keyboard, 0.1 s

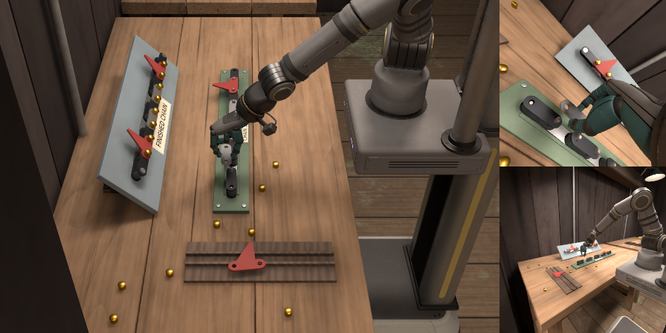R -52 905 1041, -1 100 0, -100 -1 5, 10, tips 13 22 104, 13 53 106, 5 37 53. Base. Camera 984, 0 67 74, 100 0 0

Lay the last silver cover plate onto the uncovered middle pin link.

> d2 f1 w21 x10
